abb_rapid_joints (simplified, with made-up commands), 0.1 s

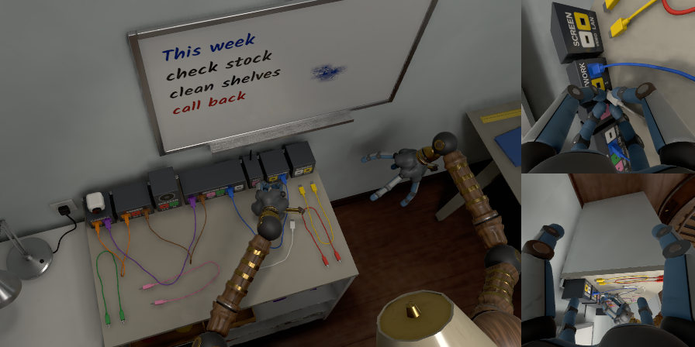R joints 61 57 -68 78 81 -91 -115, 744 -405 94, 9 49 -86, -59 73 36, 195, tips 0 -110 179, 109 0 179, 0 109 179, -109 0 179. L joints 35 37 -75 97 12 -57 75, 841 10 56, 74 -28 -61, -66 -51 -56, 21, tips 0 23 178, 18 0 176, 0 -18 176, -20 -4 178. Torso joints 297. Base. Camera 67 357 1755, 44 -17 -88, -29 -96 4
T_ROB_R: MoveAbsJ [60.5,57.3,-67.7,77.6,81.2,-91.4,-115.0], v10, fine, tool0;
T_ROB_R: g_MoveTo 195.4;
T_ROB_R: Set_thumb [0.0,-109.6,178.9];
T_ROB_R: Set_index [109.4,0.0,179.0];
T_ROB_R: Set_middle [0.0,109.4,179.0];
T_ROB_R: Set_ring [-109.4,0.0,179.0];
T_ROB_L: MoveAbsJ [35.3,36.5,-74.6,96.6,12.4,-57.3,74.7], v10, fine, tool0;
T_ROB_L: g_MoveTo 20.9;
T_ROB_L: Set_thumb [0.0,22.8,178.1];
T_ROB_L: Set_index [17.6,-0.3,176.1];
T_ROB_L: Set_middle [0.3,-17.7,176.0];
T_ROB_L: Set_ring [-20.3,-4.2,177.6];
Set_torso [296.8];
Set_base [0.0,0.0,0.0];

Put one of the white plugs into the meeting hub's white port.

T_ROB_R: MoveAbsJ [60.5,57.3,-67.7,77.7,81.2,-91.4,-115.0], v10, fine, tool0;
T_ROB_L: MoveAbsJ [36.0,35.9,-74.1,98.1,11.9,-58.9,75.3], v60, fine, tool0;
T_ROB_L: g_MoveTo 13.6;
T_ROB_L: Set_thumb [0.0,16.8,175.1];
T_ROB_L: Set_index [13.6,-0.3,174.1];
T_ROB_L: Set_middle [0.3,-13.7,174.0];
T_ROB_L: Set_ring [-12.3,-2.2,173.6];
